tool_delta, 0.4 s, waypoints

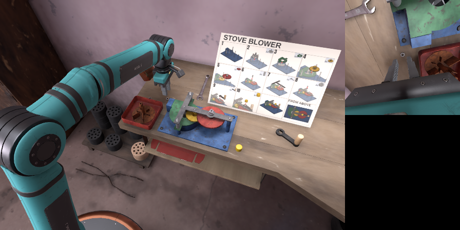R -80 723 732, 0 100 0, -37 0 -93, 24. Camera 1583, -6 77 63, 100 7 0

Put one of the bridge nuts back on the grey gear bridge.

R500500547500500501500
